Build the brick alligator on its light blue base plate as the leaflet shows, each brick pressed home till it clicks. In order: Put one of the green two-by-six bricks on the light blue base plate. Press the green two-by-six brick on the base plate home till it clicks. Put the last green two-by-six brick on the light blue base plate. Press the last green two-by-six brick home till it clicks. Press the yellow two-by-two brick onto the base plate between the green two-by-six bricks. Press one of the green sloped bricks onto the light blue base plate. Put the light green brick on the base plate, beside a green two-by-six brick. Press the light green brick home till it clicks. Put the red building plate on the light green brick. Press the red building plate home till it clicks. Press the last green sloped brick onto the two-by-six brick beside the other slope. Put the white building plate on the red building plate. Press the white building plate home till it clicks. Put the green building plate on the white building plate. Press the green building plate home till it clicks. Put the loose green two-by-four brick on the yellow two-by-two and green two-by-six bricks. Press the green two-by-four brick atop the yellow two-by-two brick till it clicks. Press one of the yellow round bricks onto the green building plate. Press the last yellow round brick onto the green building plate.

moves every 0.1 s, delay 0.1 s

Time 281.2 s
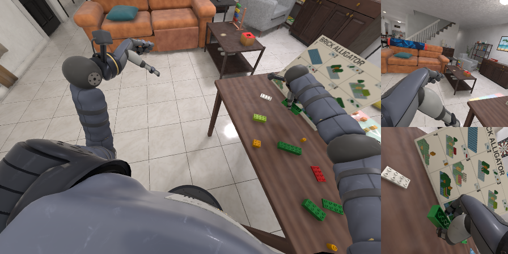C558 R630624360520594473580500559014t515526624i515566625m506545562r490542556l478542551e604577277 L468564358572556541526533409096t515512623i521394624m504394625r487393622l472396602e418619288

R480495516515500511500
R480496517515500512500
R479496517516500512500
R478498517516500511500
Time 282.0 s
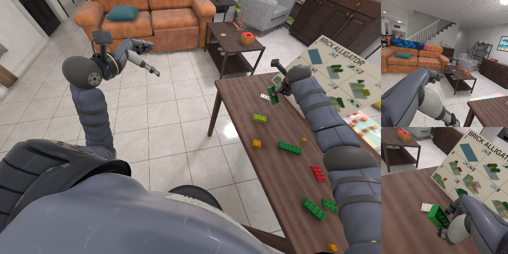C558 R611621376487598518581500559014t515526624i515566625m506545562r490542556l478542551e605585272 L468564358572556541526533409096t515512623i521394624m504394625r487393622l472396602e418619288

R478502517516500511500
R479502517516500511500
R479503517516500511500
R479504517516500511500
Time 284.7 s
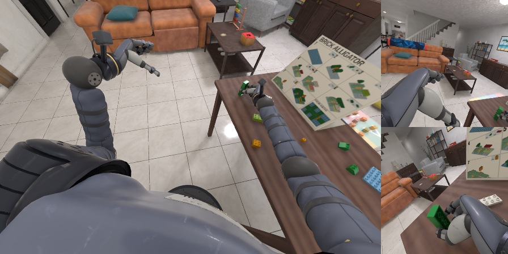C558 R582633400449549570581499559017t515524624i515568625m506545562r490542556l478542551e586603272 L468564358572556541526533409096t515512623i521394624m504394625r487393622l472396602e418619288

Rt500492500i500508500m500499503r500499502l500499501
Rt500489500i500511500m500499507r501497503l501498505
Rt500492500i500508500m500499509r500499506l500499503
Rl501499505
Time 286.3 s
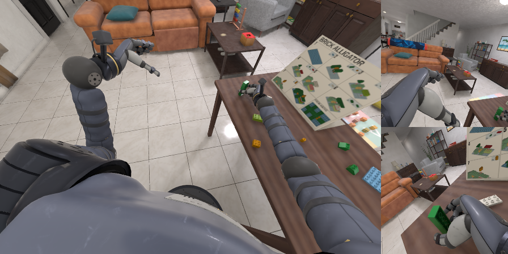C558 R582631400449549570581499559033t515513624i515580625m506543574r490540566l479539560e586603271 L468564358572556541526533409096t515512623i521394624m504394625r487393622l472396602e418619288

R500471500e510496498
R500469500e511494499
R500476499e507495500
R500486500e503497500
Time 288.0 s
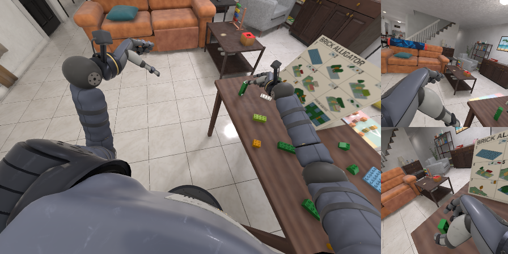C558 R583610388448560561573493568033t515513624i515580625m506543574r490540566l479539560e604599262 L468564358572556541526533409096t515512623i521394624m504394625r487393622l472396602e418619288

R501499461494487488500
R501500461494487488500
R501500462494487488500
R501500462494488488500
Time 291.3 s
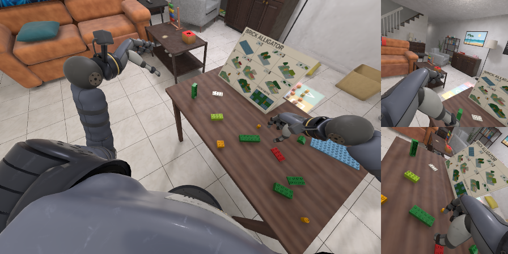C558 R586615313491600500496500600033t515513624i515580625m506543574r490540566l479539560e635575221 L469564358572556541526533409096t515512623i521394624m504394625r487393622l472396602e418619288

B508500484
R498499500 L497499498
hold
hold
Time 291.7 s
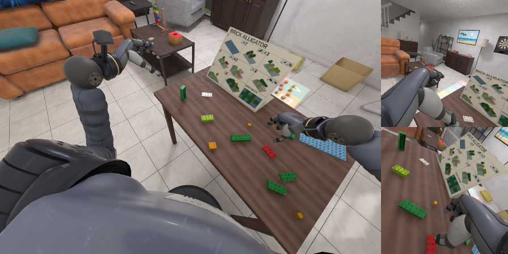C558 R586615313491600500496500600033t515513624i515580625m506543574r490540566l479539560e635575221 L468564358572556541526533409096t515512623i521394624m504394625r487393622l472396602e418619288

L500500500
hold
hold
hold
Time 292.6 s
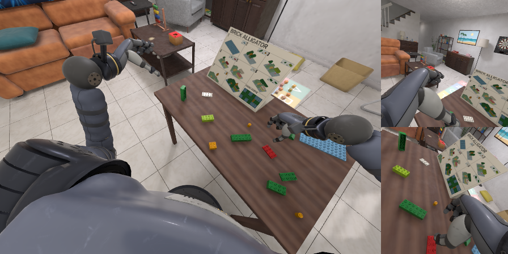C558 R586615313491600500496499600033t515513624i515580625m506543574r490540566l479539560e635575222 L468564358572556541526533409092t515512623i519394624m504415623r487409623l472401605e418619288

Lm502530457r502538446l506552457
Lm501510475r502513462l503525456
Lm500501492l500503475
Lm500501498r500500496l500500493
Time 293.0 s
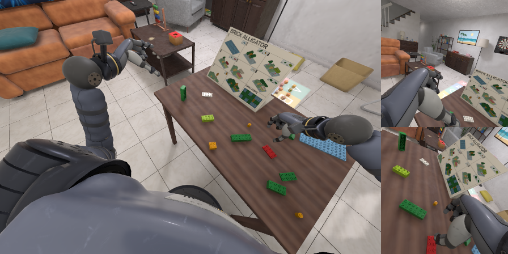C558 R586615313491600500496499600033t515513624i515580625m506543574r490540566l479539560e635575222 L468564358572556541526533409072t515512623i515395624m506456577r490460571l479462570e418619288

Lm500500499r500500498l501500498
Ll501500498
hold
L501502501500501500500t500493502i500513502l500499497
L503506505499503500500t500488502i500517502
L506514511497507500500t500489501i500515501
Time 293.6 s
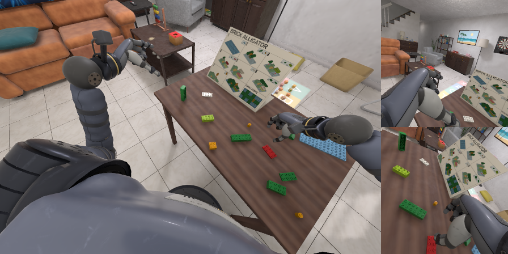C558 R586615313491600500496499600033t515513624i515580625m506543574r490540566l479539560e635575222 L468564358572556541526533409069t515511623i515398624m506456574r490460566l479461561e418619288

L510523517495511500500t500489500i500511500
L512529522493514501500t500491500i500510500
L514532524493515501500t500490500i500504500
L515534525493516500500t500494500i500499500
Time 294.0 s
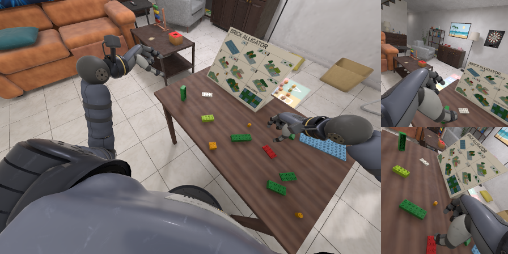C558 R586615313491600500496499600033t515513624i515580625m506543574r490540566l479539560e635575222 L473574365577558525511526404045t515496625i515416626m506456574r490460566l479461559e418619288

L515535525493516500500t500494500i500507500m500500499r500500499
L515535526493516500500t500501500i500502500m501500500r500499500
L516535526493516501500t500498500i500502500m500501500r500500501e512493521
L516536525493516501500t500497500m500500501r500500501
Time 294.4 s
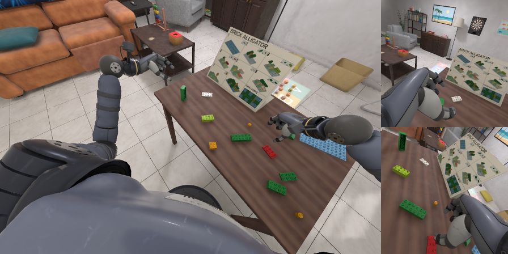C558 R586615313491600500496499600033t515513624i515580625m506543574r490540566l479539560e635575222 L479589375580560499487516402035t515489625i515422626m506456574r490460566l479461559e419616293

L516537525493516501500t500497500
L515538525493515500500t500497499i500504499m500499500r500500499
L514537523494513500500t500488498i501514498m500500497r500500497l500500498
L512534517495510501500t500499500i500499500m500500499r499500500l500501500
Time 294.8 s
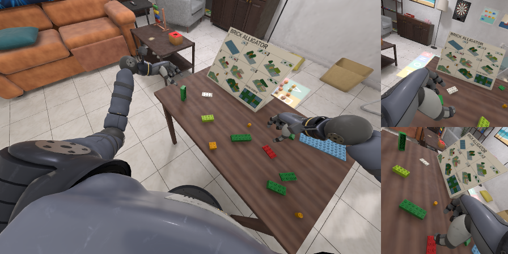C558 R586615313491600500496499600033t515513624i515580625m506543574r490540566l479539560e635575222 L486605385576559472463505407033t515487625i515421625m506456575r490460566l479461559e426612305

L507529510497507501500t500502500r500500501l500500501
L503525505m500500502
L500523502t500503500m500500501
L500520500500500501500
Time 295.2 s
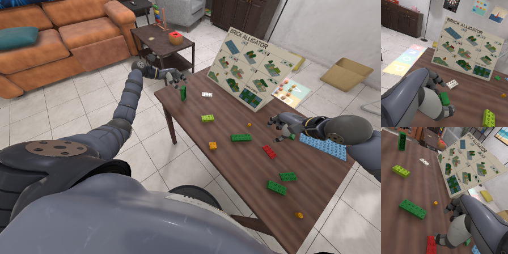C558 R586615313491600500496499600033t515513624i515580625m506543574r490540566l479539560e635575222 L490620390572557461452500412032t515486624i515420625m506456574r490460566l478461560e432609311

L500514500
L500508500
L500504500
hold
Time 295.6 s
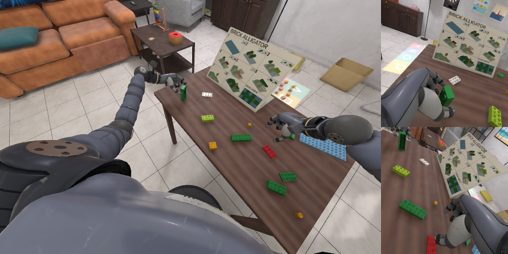C558 R586615313491600500496499600033t515513624i515580625m506543574r490540566l479539560e635575222 L490625390572558461452500412033t515487624i515420625m506456574r490460566l478461560e433610310

hold
L499505499500499500500
L499511499500498499500
L500514499
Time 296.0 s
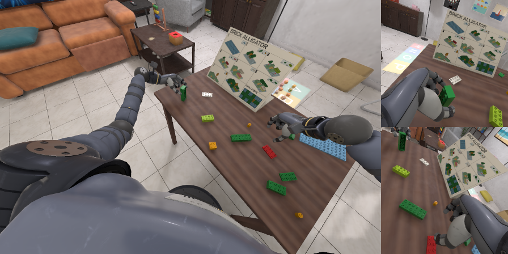C558 R586615313491600500496499600033t515513624i515580625m506543574r490540566l479539560e635575222 L490627390572558462453500412033t515487624i515420625m506456574r490460566l478461560e433611309

L500513500
L500510500
L500507500
hold
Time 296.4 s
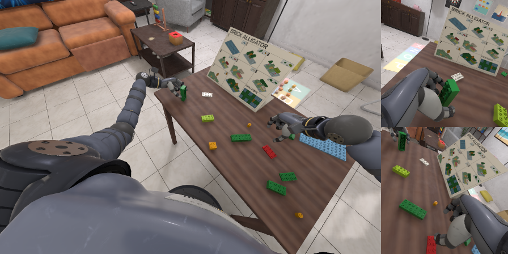C558 R586615313491600500496499600033t515513624i515580625m506543574r490540566l479539560e635575222 L490632390573557462454500411033t515487624i515420625m506456574r490460566l478461560e433611308

L500501500
hold
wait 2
Lt500494500i500505500
hold
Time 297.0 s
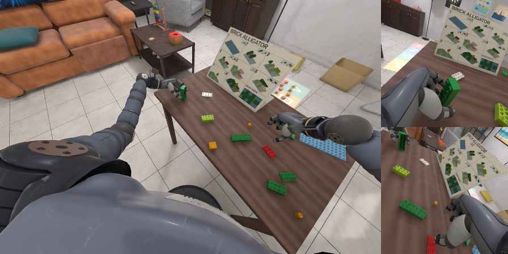C558 R586615313491600500496499600033t515513624i515580625m506543574r490540566l479539560e635575222 L490633390573557462454500411032t515486624i515421626m506456574r490460566l478461560e434611309

Li500505500
Lt500496500i500505500
Lt500496500i500505500
Li500505500
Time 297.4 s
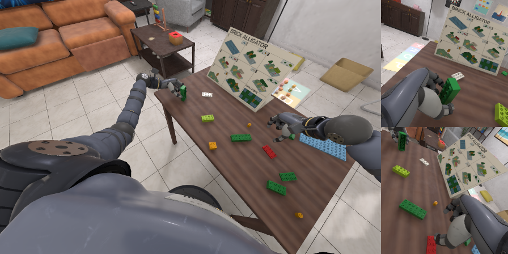C558 R586615313491600500496499600033t515513624i515580625m506543574r490540566l479539560e635575222 L490633390573557462454500411023t515480624i515427626m506456574r490460566l478461560e434611309

Lt500496500i500506500
Lt500496500i500506500
Lt500496500i500506500
Lt500496499i500506498
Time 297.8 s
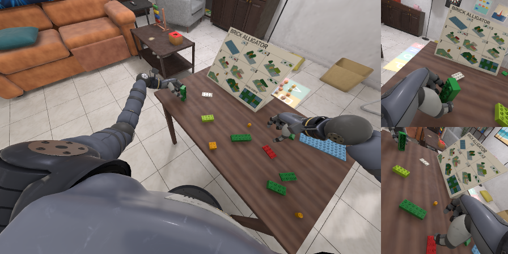C558 R586615313491600500496499600033t515513624i515580625m506543574r490540566l479539560e635575222 L490633390573557462454500411017t515476625i515432626m506456574r490460566l478461560e434611308

Lt501483496i502517495m500500498r500500497l501500498
Lt502472490i504527489m500500497
Lt503468488i505530487m500500497r500500497l501500497
Lt503467488i506531487m500500497r500500497l501500497
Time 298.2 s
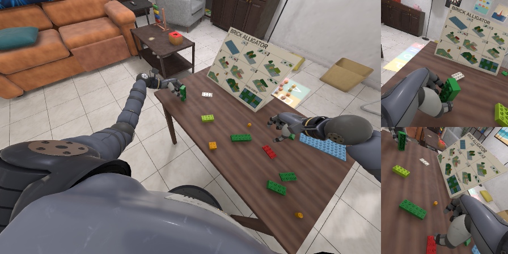C558 R586615313491600500496499600033t515513624i515580625m506543574r490540566l479539560e635575222 L490633390573557462454500411014t515474624i515434625m506456572r490460564l479461558e434611308

Lt503469489m500500497r500500497
Lm500500497r500500497l500500498
Lt504468488m500500497r500500497l500500498
hold
Lm500500497r500499497l500499498
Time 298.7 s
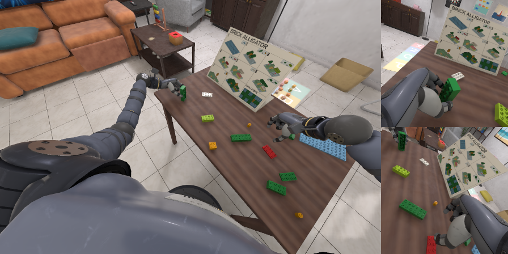C558 R586615313491600500496499600033t515513624i515580625m506543574r490540566l479539560e635575222 L490633390573557462454500411014t515474624i515435625m506456568r491460560l479461554e434611308

hold
Lm500500497l500499498
hold
L500498500m500499498r499499499l500499499
L500494500
L500490500
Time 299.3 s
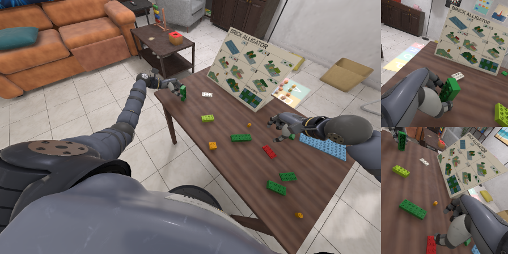C558 R586615313491600500496499600033t515513624i515580625m506543574r490540566l479539560e635575222 L490632390573557462454500411014t515474624i515434625m507456563r490459557l478459552e433611309

L500487500r500499499l500499499
L500489500
hold
hold
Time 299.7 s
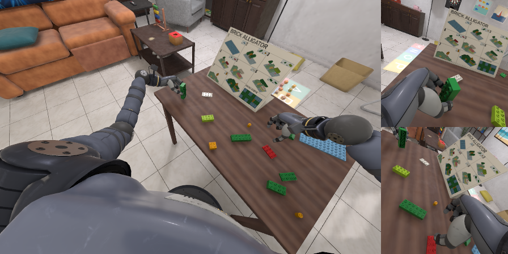C558 R586615313491600500496499600033t515513624i515580625m506543574r490540566l479539560e635575222 L490628390573557462454500411014t515474624i515434625m507455563r490458556l478458551e433611309

hold
L500497499500500501500
L501493499501500502500
L503492499502500504500
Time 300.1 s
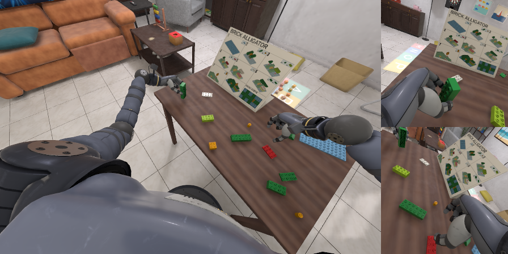C558 R586615313491600500496499600033t515513624i515580625m506543574r490540566l479539560e635575222 L490627389572558462454500411014t515474624i515434625m507455563r490458556l478458551e432611309

L505493498503500506500
L507493497504500508500
L509494495506500510500
L511495494507500512500
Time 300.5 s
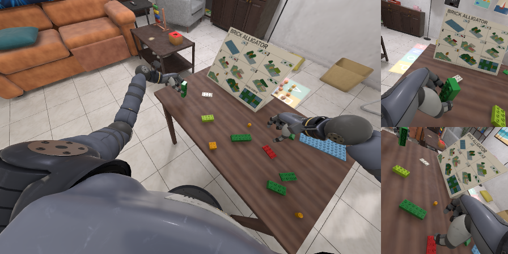C558 R586615313491600500496499600033t515513624i515580625m506543574r490540566l479539560e635575222 L492624389566567466454500411014t515474624i515434625m507455563r490458556l478458551e431611309

L513496494508501514500
L514497494508501515500
L514498493509500516500
L515499493509500516500
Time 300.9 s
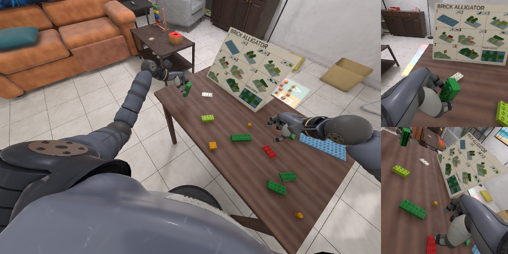C558 R586615313491600500496499600033t515513624i515580625m506543574r490540566l479539560e635575222 L497623386549583474453500412014t515474624i515434625m507455563r490458556l478458551e431610309

L515499493509500516500
L516500493509500516500
L516502493509500516500
L516503493509501516500
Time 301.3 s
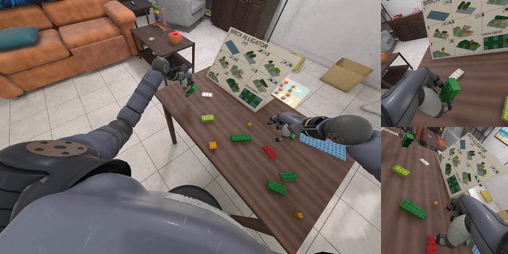C558 R586615313491600500496499600033t515513624i515580625m506543574r490540566l479539560e635575222 L502624384530594485453501412014t515474624i515434625m507455563r490458556l478458551e432609311

L515503492508501516500
L515504492508500516500
L516505492509500516500
L516505492509500517500
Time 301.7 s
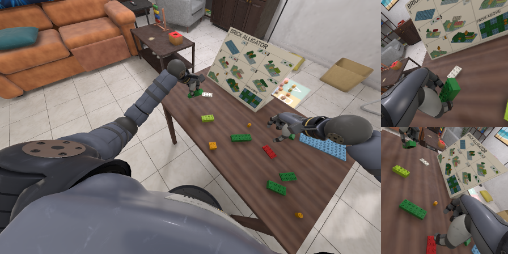C558 R586615313491600500496499600033t515513624i515580625m506543574r490540566l479539560e635575222 L508625381506600497452500412014t515474624i515434625m507455563r490458556l478458551e437608313

L516506493509500517500
L515508493509500516500
L515509493509501516500
L514509493508501516500
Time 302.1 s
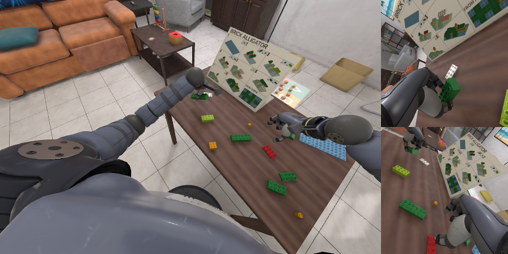C558 R586615313491600500496499600033t515513624i515580625m506543574r490540566l479539560e635575222 L514629378477597513452500412014t515474624i515434625m507455563r490458556l478458551e447607315

L513509493508500515500
L512510494507500512500
L511510495506500510500
L507510496505500509500
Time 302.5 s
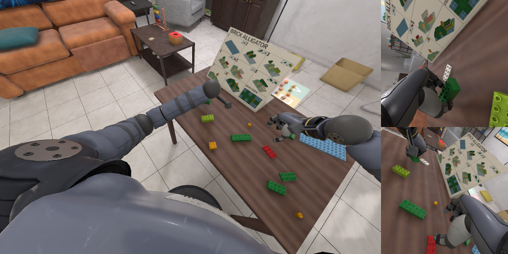C558 R586615313491600500496499600033t515513624i515580625m506543574r490540566l479539560e635575222 L519632376458588523452500412014t515474624i515434625m507455563r490458556l478458551e455607316

L505511497504500507500
L504510498502500504500t503468488r500499500
L503509499501500502500
L501509500
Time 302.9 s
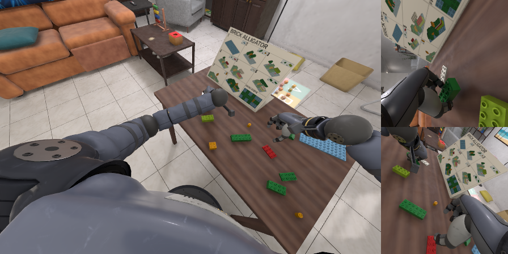C558 R586615313491600500496499600033t515513624i515580625m506543574r490540566l479539560e635575222 L521637375450582527452500412014t515474624i515434625m507455563r490457556l478458551e458608315

L500510500
L499508499
L500506499
L500503500
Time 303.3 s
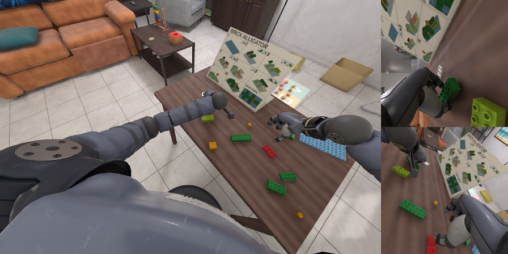C558 R586615313491600500496499600033t515513624i515580625m506543574r490540566l479539560e635575222 L521640375450582528452500412014t515474624i515434625m507455563r490457556l478458551e458609314

L500502500
hold
hold
hold
